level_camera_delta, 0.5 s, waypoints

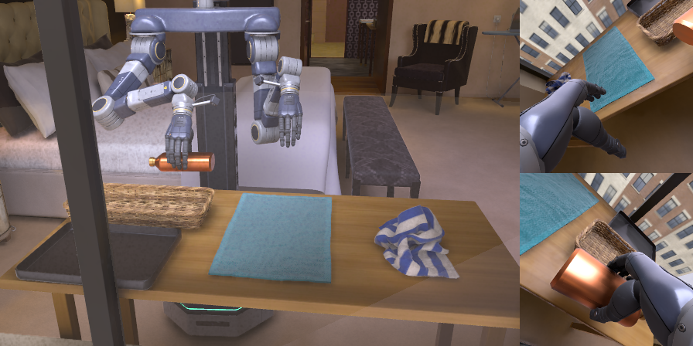R -237 501 1406, 0 100 0, -6 0 -100, 76, tips 15 3 125, 22 94 126, 4 95 126, -12 95 121, -28 93 108. L 75 454 1483, 0 100 0, 6 0 100, 96, tips 15 12 123, 21 -106 124, 4 -106 125, -13 -107 122, -28 -104 102. Base. Camera 617, 0 36 93, 100 1 0

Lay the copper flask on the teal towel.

R500498500500500500486t500524499i499489501m500492500r499496500l500500500 L500500500500500500500 B536562489
